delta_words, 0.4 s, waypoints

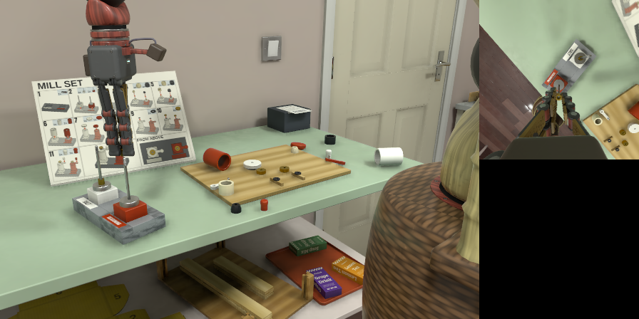R -219 219 717, 0 100 0, 9 0 100, 10. Camera 1253, -1 33 94, 100 2 0

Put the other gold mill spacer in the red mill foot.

R down 35 tipaway 0 close 2
